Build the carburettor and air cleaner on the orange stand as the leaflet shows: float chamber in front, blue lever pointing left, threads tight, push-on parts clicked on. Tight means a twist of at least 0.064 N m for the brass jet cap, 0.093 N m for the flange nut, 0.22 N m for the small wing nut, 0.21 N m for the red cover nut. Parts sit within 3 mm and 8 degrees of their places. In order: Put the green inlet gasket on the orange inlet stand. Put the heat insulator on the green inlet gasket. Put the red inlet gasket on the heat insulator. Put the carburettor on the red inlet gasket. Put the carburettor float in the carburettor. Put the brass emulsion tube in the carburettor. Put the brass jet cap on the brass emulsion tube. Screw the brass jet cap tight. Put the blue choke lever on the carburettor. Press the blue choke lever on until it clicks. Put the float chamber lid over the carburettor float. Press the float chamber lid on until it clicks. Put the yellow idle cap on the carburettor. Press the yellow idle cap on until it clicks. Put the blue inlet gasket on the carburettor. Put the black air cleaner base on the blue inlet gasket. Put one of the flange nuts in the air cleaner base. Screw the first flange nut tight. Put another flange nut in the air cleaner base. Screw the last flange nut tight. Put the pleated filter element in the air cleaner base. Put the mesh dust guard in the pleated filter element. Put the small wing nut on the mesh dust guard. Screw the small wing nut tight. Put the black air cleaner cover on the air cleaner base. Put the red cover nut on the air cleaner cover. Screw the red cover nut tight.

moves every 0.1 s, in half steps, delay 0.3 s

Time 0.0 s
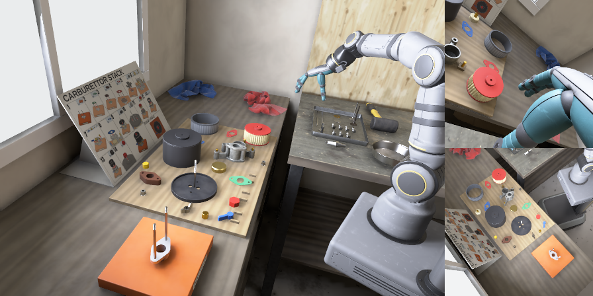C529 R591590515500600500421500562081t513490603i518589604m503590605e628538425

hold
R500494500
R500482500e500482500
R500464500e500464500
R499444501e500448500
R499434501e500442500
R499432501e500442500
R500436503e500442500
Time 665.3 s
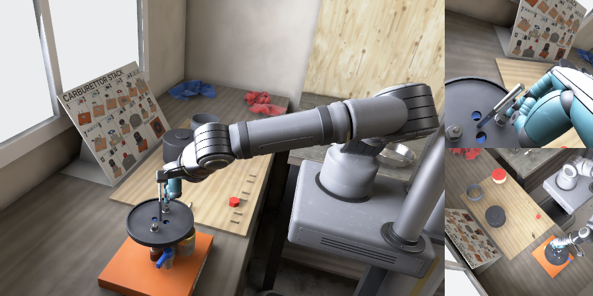C529 R485611385484598493460500592000t518537567i514541605m505537563e581545371

R504500494513474506500
R503502492514468508500
R503502492516464509500
R505504491516462509500
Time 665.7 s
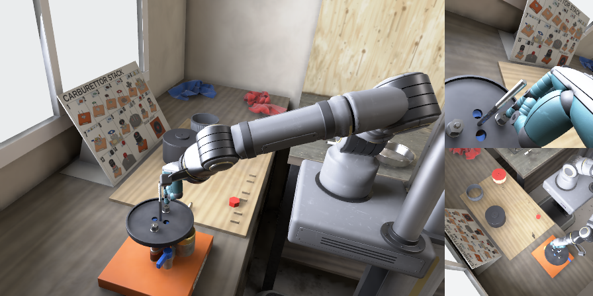C529 R485611384484599495453496588000t518537567i514541605m505537563e582543372

R505504491517462511500
R504502494515464511500
R504502494513468510500
R502502495510472509500
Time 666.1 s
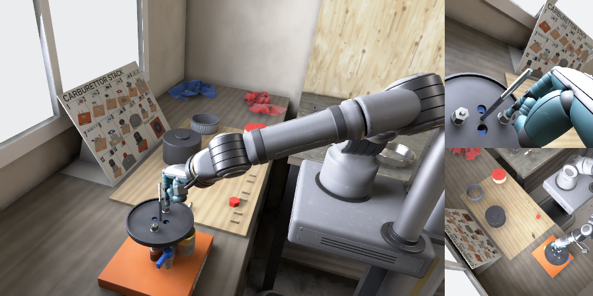C529 R486611383481598500440489579000t518537567i514541605m505537563e587542371

R503506497507476508500
R501508497507482506500
R502518499504488505500
R501526502
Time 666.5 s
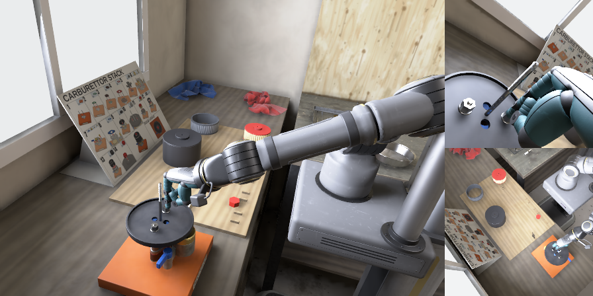C529 R486611382475597503426478564000t518537567i514541605m505537563e592542371

R501524502
hold
hold
R499502503
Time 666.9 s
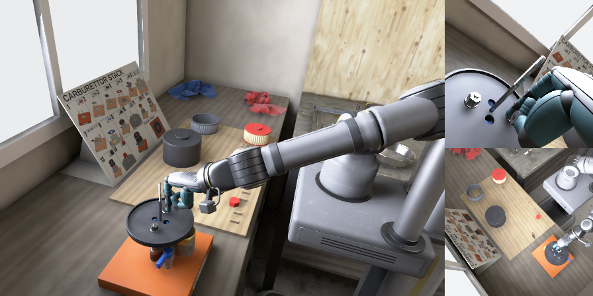C529 R486614381471596504422474557000t518537567i514541605m505537563e593544370

hold
hold
hold
hold
R491498504
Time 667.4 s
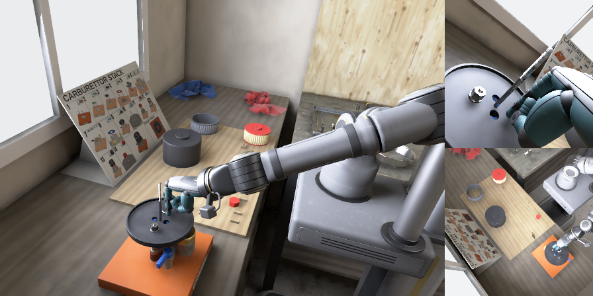C529 R486616381471596504422474557000t518537567i514541605m505537563e593545369

R483498505
R478498509
R479500512
R483500517
R488500520
R494498522
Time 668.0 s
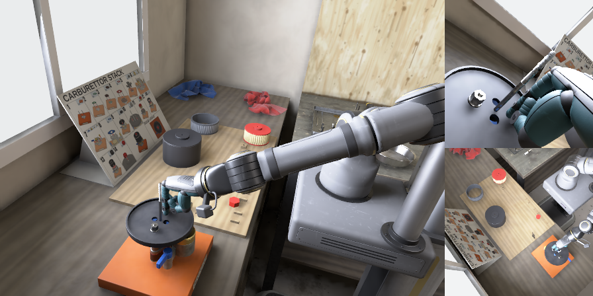C529 R485616381471596504422474557000t518537567i514541605m505537563e591545369

R497498525
R502500527
R508500527
R517500521
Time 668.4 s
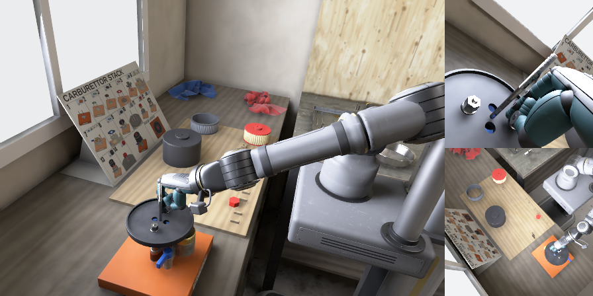C529 R482616383471596504422474557000t518537567i515539604m505537563e589545369

R520498512
R521498505
R520498496
R518500491i500497499
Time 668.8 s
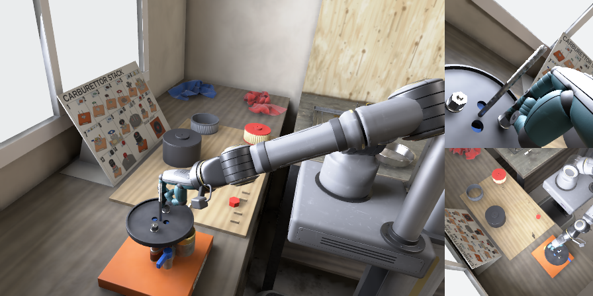C529 R483616387471596504422474557000t518537567i514542605m505537563e589544370

R513500484
R505500481i501497499
R498500479i501496499
R491500478
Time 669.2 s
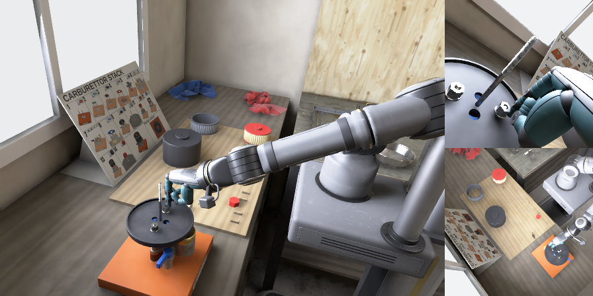C529 R486616387471596504422474557000t518537567i514542605m505537563e592543370

R482500477
R476500477i501494498
R470500479i501494498
R466500483i501494498
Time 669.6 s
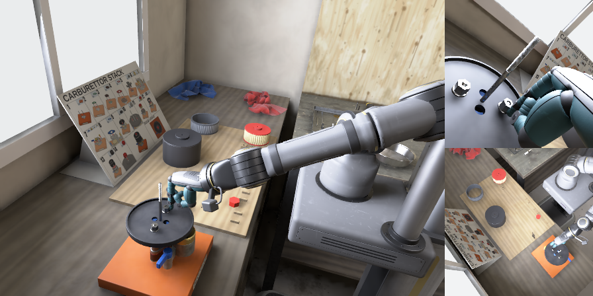C529 R488616386472596505422474557000t518537567i514543606m505537563e593544369

R464500486
R468500489
R471500492i500498499
R480500493
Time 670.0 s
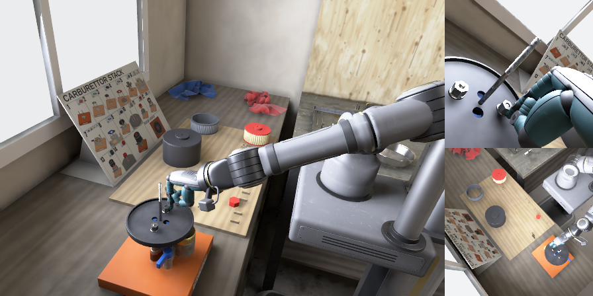C529 R487616386472596506423474558000t518537567i515539604m505537563e591545369

R495502504i501495498
R514498514
R518498514i501495498
R523500508i501495498
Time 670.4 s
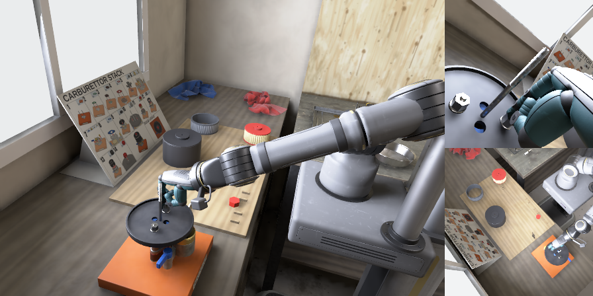C529 R482616386471596504422474557000t518537567i514541605m505537563e589544370

R524500501i501495498
R520500492
R516498487i501494498
R509498479
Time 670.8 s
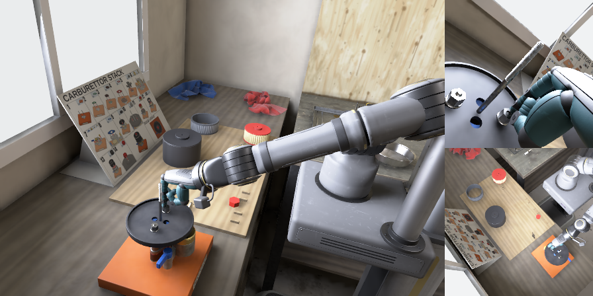C529 R484616387471596504422474557000t518537567i514542605m505537563e590544370

R502498478i501492497
R492498475i501494498
R484498476i501494498
R479500485i500499500
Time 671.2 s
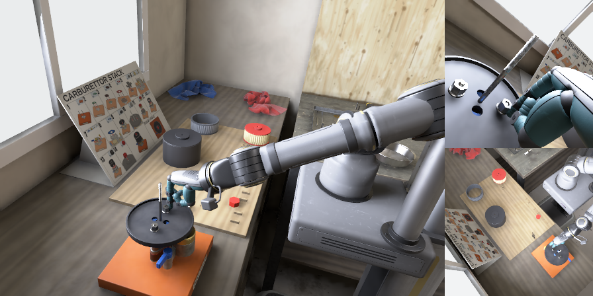C529 R487616386471596504422474557000t518537567i514542605m505537563e593544370

R478500498i500502501
R479500506
R479498512
R484500519i499503501
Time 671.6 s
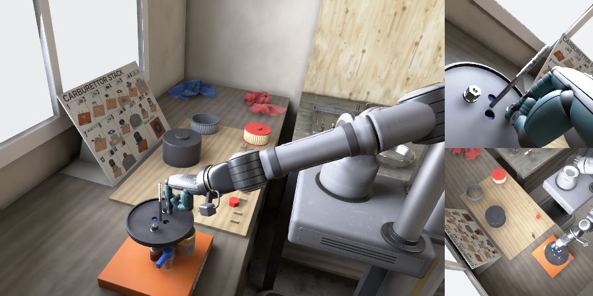C529 R486616382471596504422474557000t518537567i515537603m505537563e593545369

R490500523i499503501
R498500527
R505500528
R513500527i499504501
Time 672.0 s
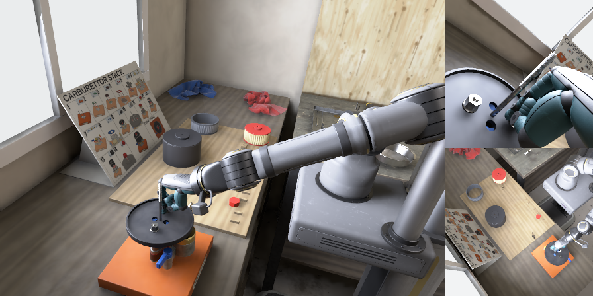C529 R483616383471596504422474557000t518537567i515536603m505537563e590545369

R520500522i499504501
R523498508
R522500502
R520500492i500501500
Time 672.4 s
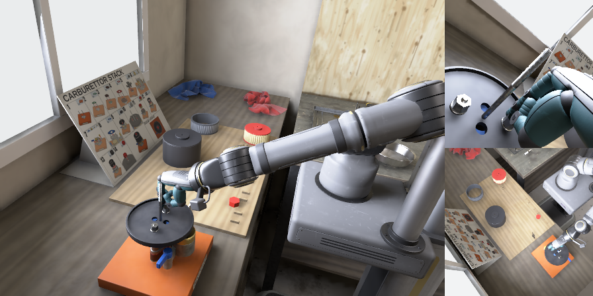C529 R482616386471596504422474557000t518537567i514541605m505537563e589544370

R516500487
R510500481
R503498480
R494498479i499500500
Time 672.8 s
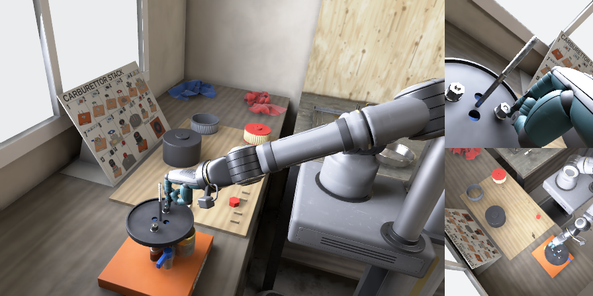C529 R486616387471596504422474557000t518537567i514542605m505537563e592544370

R487498477i499500500
R479500478i500501500
R473500485
R474500504
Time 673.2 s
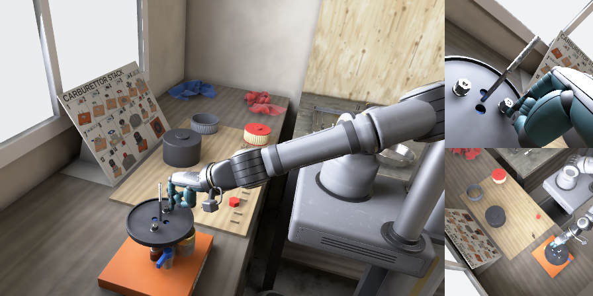C529 R488616385472596505422474557000t518537567i514541605m505537563e593544369

R479498512
R484498519
R488500524i499504501
R495500526i499504501
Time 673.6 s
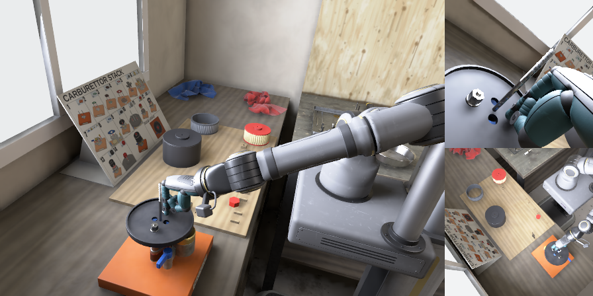C529 R485616382471596504422474557000t518537567i515538604m505537563e591545369

R503500529i499505502
R511500528i499506502
R518500525i499506502
R522498513i499504501
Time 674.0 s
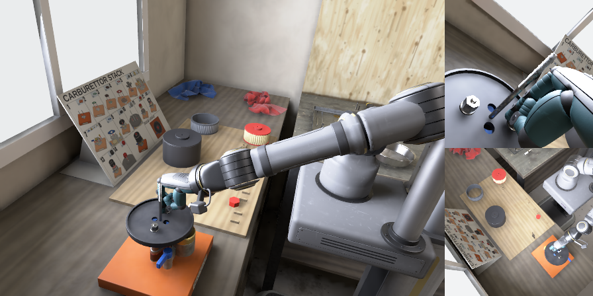C529 R482616384471596504422474556000t518537568i515537603m505537563e589545369

R520500503i499502500
R519500495i500498499
R517500489
R511498483
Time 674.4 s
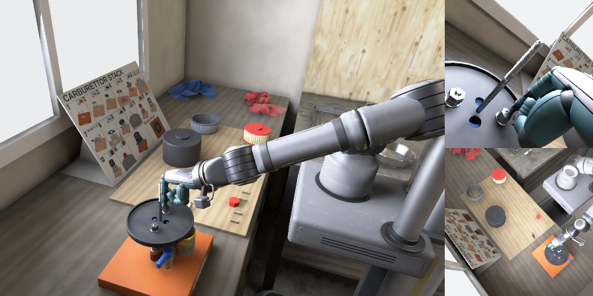C529 R484616387471596504422474557000t518537567i514543606m505537563e590544370

R505498481
R500498485
Ri500501500
hold
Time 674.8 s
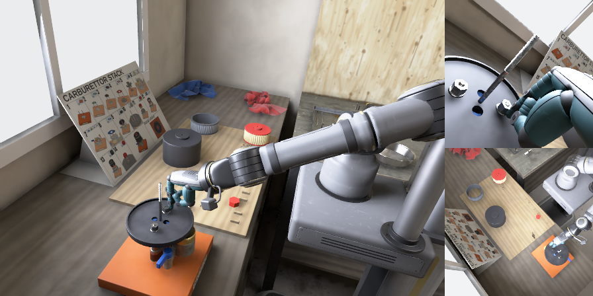C529 R487616386471596504422474557000t518537567i514540604m505537563e593544370

hold
hold
R499500503
hold
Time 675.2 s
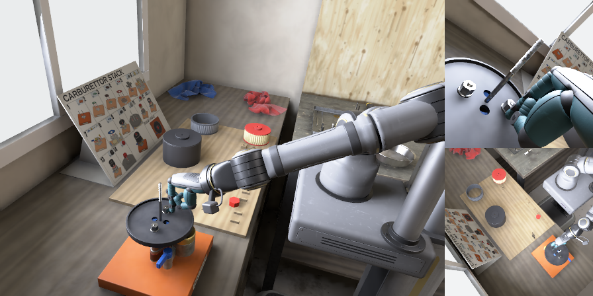C529 R488616384471596504422474557000t518537567i515538604m505537563e594544369

R495500498
R489500494
R484500491
R481500495
R479500502
R478500509
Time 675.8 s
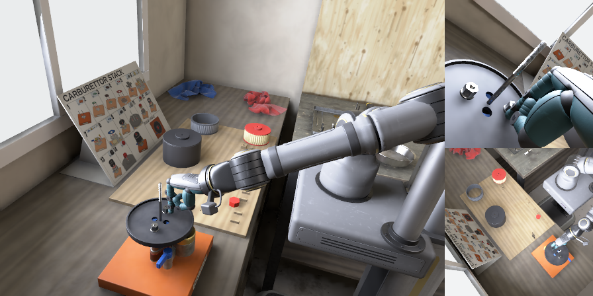C529 R487616383471596504422474557000t518537567i515538604m505537563e593545369

R481498516
R485498521
R493498526i499505502
R500500528i499506502
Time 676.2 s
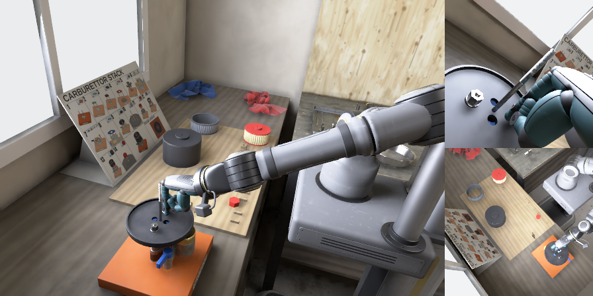C529 R484616382471596504422474557000t518536568i515536603m505537563e591545369

R509500529
R515500528i499506502
Ri499505501
hold
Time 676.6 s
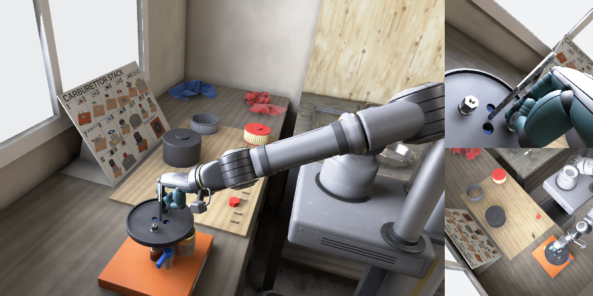C529 R482616384471596504422474556000t518537568i515538604m505537563e589545369

Ri500499500
R501500502i500498500
hold
hold
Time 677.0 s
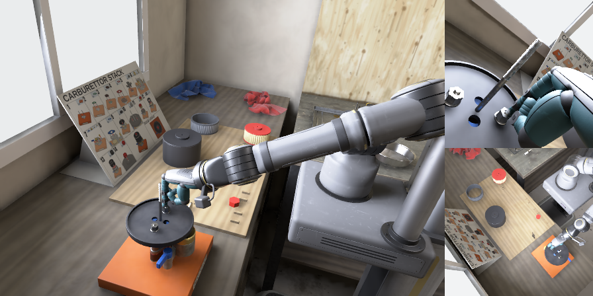C529 R484616388471596504422474557000t518537567i514542605m505537563e590544370

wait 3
R500498500
hold
hold
R506498500
R513498499
R517498493
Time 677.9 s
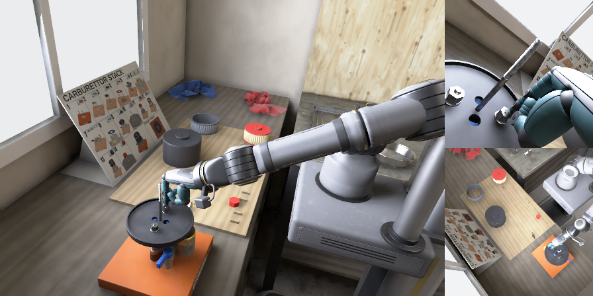C529 R484616387471596504422474557000t518537567i514541605m505537563e590544370

R519498488
R515500483
R509500479i501497499
R498498477
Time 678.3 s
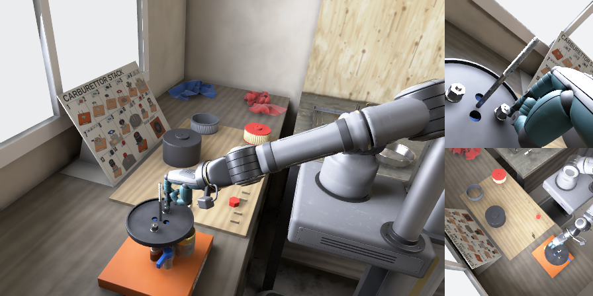C529 R486616387471596504422474557000t518537567i514543605m505537563e592544370

R489498478i500498499
R482498481
R480500493i500501500
R478500500i499503501
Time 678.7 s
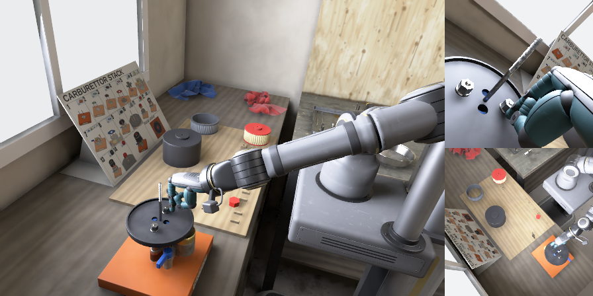C529 R488616384471596504422474557000t518537567i515538604m505537563e594544369

R479500506
R481500512
R484500519i500502501
R492498523i500502501
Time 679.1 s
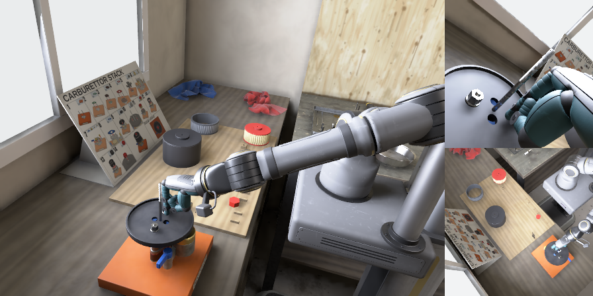C529 R485616382471596504422474557000t518537567i515537604m505537563e592545369

R499498526
R506498526
R514500525i499504501
R520500518
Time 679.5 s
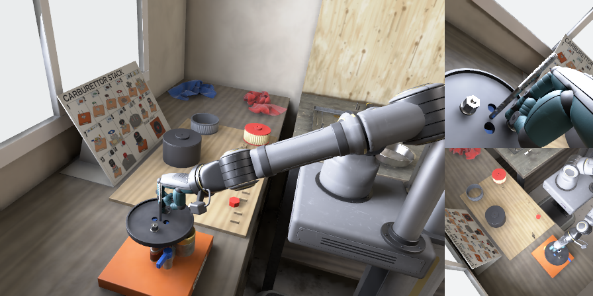C529 R482616384471596504422474557000t518537567i515538604m505537563e589545369

R523500508
R523498499
R520498492
R516498485
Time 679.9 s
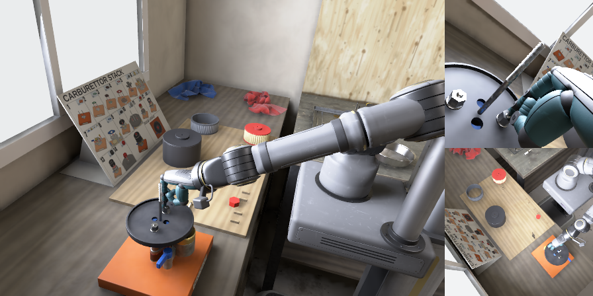C529 R484616387471596504422474557000t518537567i514542605m505537563e590544370

R510500481
R502500478
R495500476i499500500
R486500475
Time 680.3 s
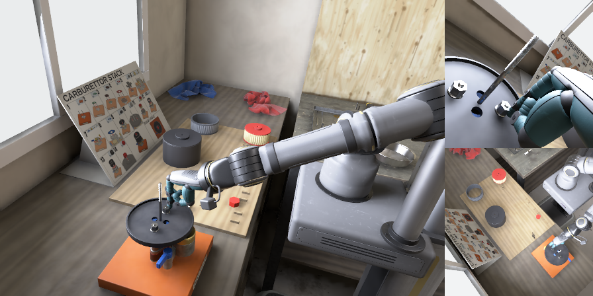C529 R487616386471596504422474557000t518537567i514542605m505537563e593544370

R478500476i500499500
R471500486
R475500503
R481498512
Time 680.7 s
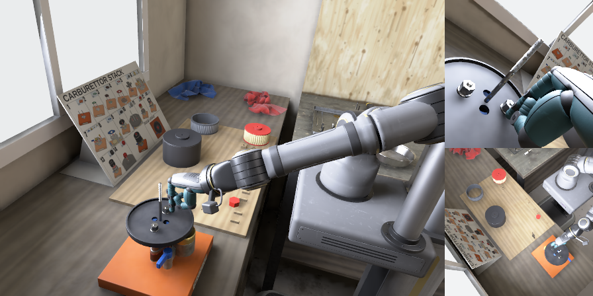C529 R487616383471596504422474557000t518537567i515539604m505537563e594545369

R484498519i499503501
R489498521
R495500526i499505502
R504500526i499506502
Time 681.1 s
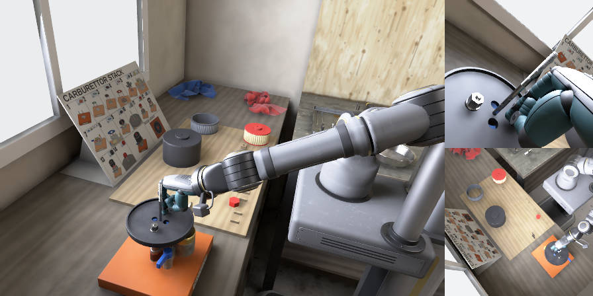C529 R483616382471596504422474557000t518537567i515537603m505537563e591546369

R510500526
R519498521i499503501
R521498511
R520500503i500499500
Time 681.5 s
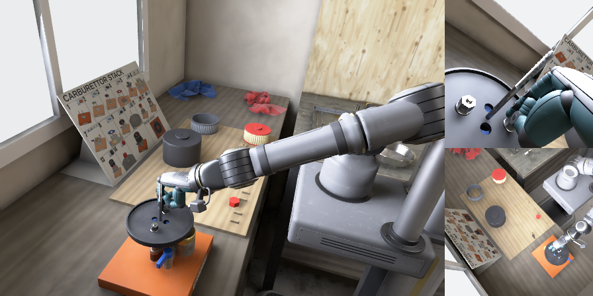C529 R482616385471596504422474557000t518537567i514542605m505537563e589545369

R519500495i500498499
R515500490
R512498482i501495499
R503498480
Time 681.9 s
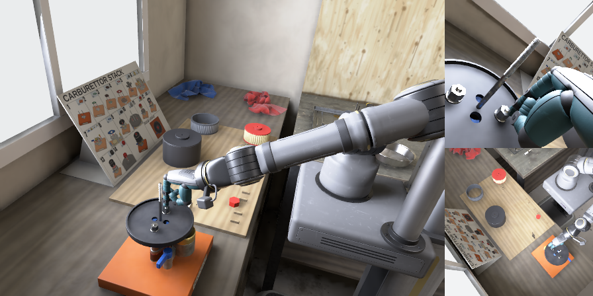C529 R485616387471596504422474557000t518537567i514545606m505537563e591544370

R498498477i501494498
R489500477i501492498
R482500475
R474500478i502490497
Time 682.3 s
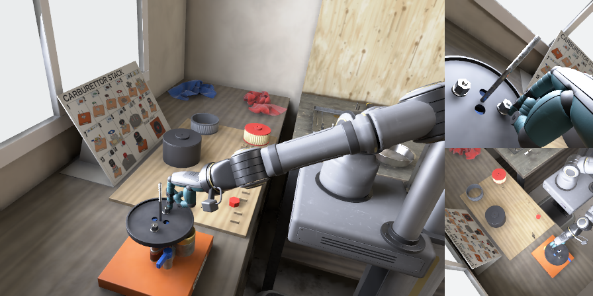C529 R488616386472596505422474557000t518537567i514545606m505537563e594544369

R468500478
R465500482i502491497
R466500485i501492497
R471500488
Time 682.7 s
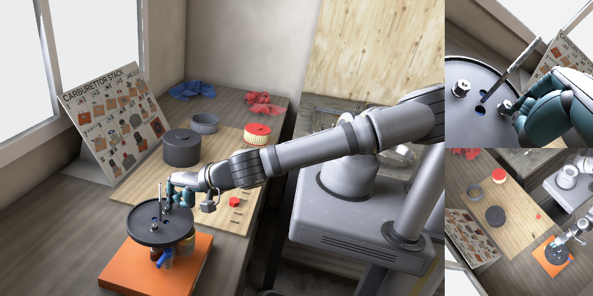C529 R487616386472596506423474558000t518537567i514544606m505537563e593545369

R488500503i502490497
R500498515i502492497
Ri501493497
hold
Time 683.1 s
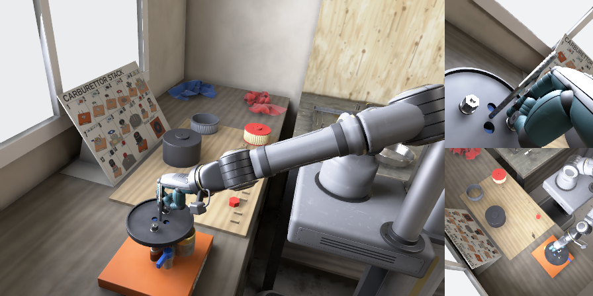C529 R482616384471596504422474557000t518537567i514542605m505537563e589546369

hold
Ri501494498
R504498505
Ri501495498
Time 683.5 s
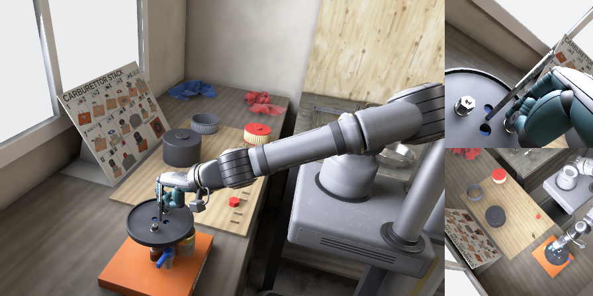C529 R482616385471596504422474557000t518537567i515538604m505537563e589545369

R507498508i501497499
R510498513i500497499
R513498516i500497499
R514498514
R516498509i501496499
R517498504
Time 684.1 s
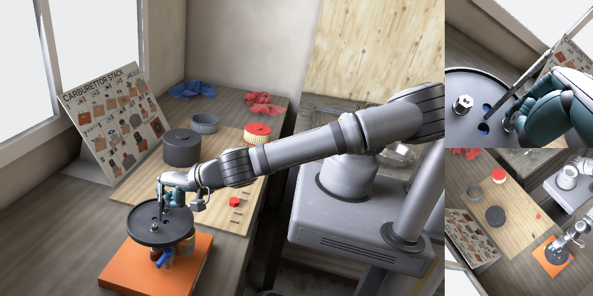C529 R482616385471596504422474557000t518537567i515539604m505537563e589545369

R517500500
R517500495
R516500492i500496498
R513498489
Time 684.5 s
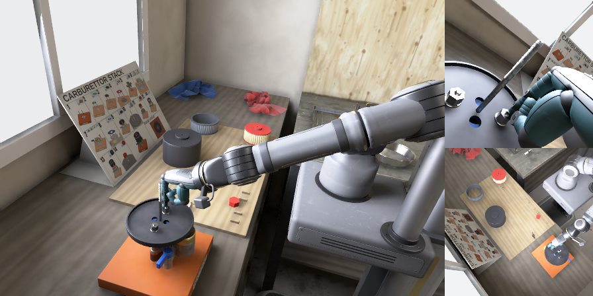C529 R484616387471596504422474557000t518537567i515541605m505537563e590544370

R509498486
R505498485i500496499
R499500487
R496500484i500498499
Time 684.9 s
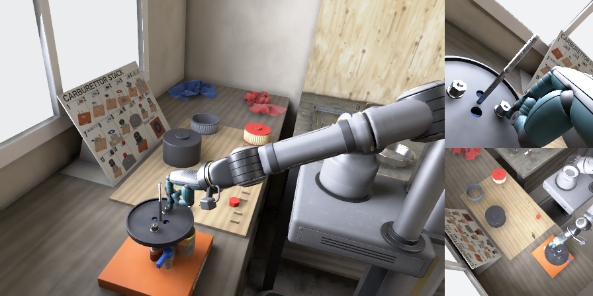C529 R486616387471596504422474557000t518537567i515539604m505537563e593544369

R493500488i499503501
R490498491i499505502
R488498492
R485500495
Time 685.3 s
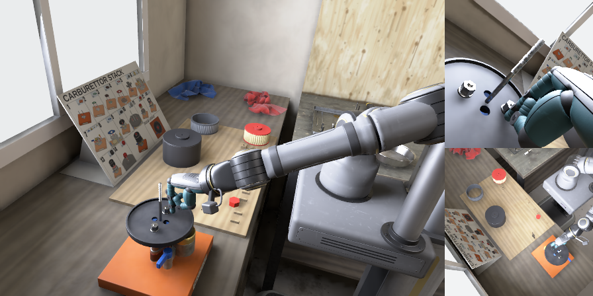C529 R487616384471596504422474557000t518537567i515535603m505537563e594545369

R485500500i500503501
R484500504
R486500508
R485500510i499503501
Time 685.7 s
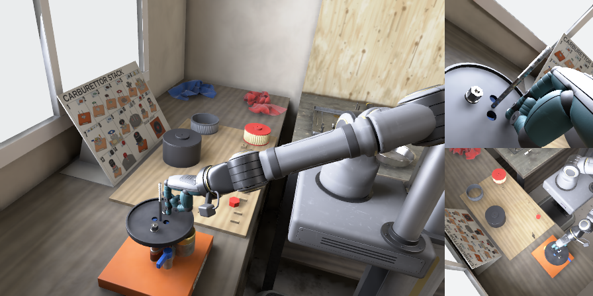C529 R486616382471596504422474557000t518537567i515538604m505537563e593546369

R486500514
R489498517
R493500520
R497500520i499505502
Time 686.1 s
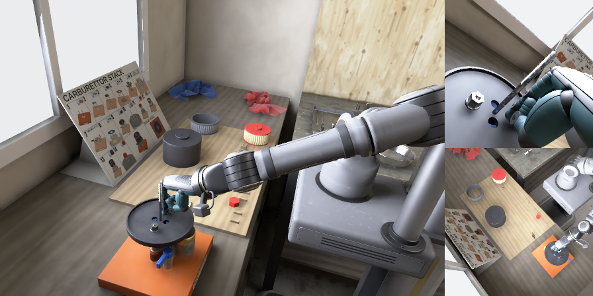C529 R484616382471596504422474557000t518537567i515538604m505537563e591546369

R502500521i499506502
R506500521
R509498518i499503501
R511498513
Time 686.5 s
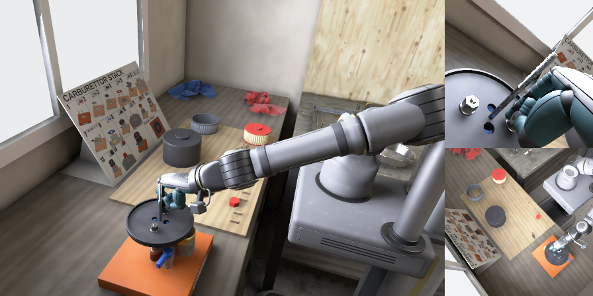C529 R482616384471596504422474557000t518537567i515538604m505537563e589545369

R512498508i500498499
R514500508i501497499
R514500503i500499500
R514500499i501495498
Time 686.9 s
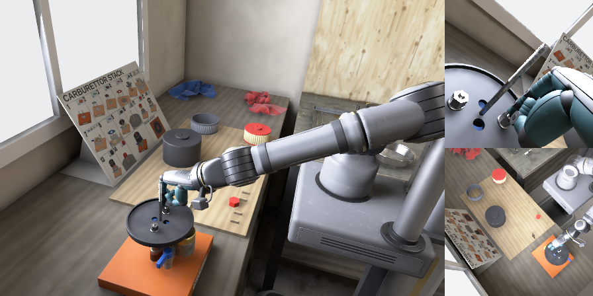C529 R483616387471596504422474557000t518537567i514544606m505537563e590545369

R515500494i501494498
R512498491
R510498487
R505498485i501494498
